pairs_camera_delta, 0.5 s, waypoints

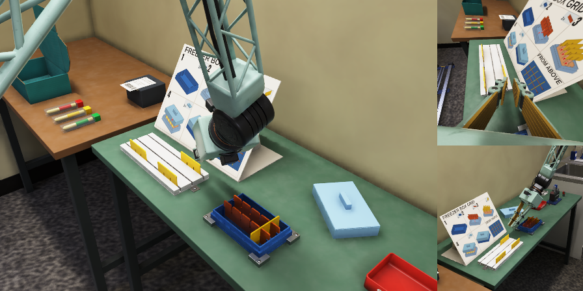R -32 22 1042, -23 22 95, 94 -19 27, 18. Base. Camera 688, 0 -84 -54

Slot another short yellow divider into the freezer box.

position x=-38 y=-18 z=+56 rotation rx=+0.3 ry=-17.3 rz=-10.1 | base forward=+0 left=+0 turn_left=+0.0
